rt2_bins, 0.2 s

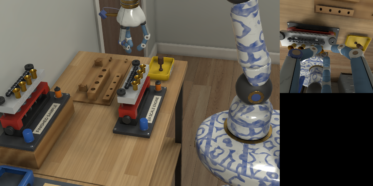R 461 -35 215, 0 0 -100, -39 -92 0, 25, tips 0 -21 147, 18 10 146, -17 10 146. Base. Camera 105 1057 872, 24 -77 -60, -96 -26 -5

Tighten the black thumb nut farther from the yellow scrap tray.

0 128 153 141 126 129 211 209 128 128 128 128 128 128 128 128 128 128 128 128
